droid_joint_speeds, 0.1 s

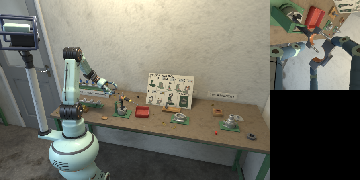R joints -11 16 119 -60 70 139, 394 -128 222, -1 -82 -58, 1 -58 82, 70, tips 0 -32 146, 44 21 147, -44 21 147. Torso joints 296. Base. Camera -882 -703 996, 84 25 -49, 27 -96 -3

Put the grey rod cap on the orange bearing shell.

[0.00, 0.01, -0.02, 0.00, 0.01, 0.00, 0.61, 0.000, 0.000, 0.000, 0.000, 0.000, 0.000, 0.000, 0.000, 0.000, 0.000, 0.000, 0.000, 0.00]
